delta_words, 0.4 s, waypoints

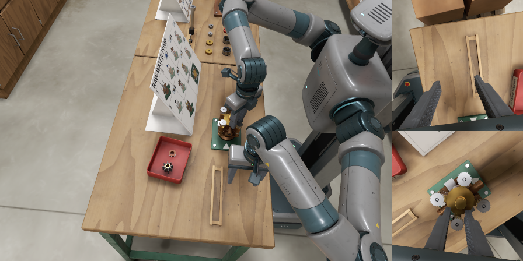R 195 817 590, 0 100 0, 76 0 65, 27. L 187 772 339, 0 100 0, -100 0 8, 67. Base. Camera 944, 5 83 55, 100 -6 0

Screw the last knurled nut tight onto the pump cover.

R right 11 near 10 tipaway 0 close 1 L near 1 tipaway 0 B500500501
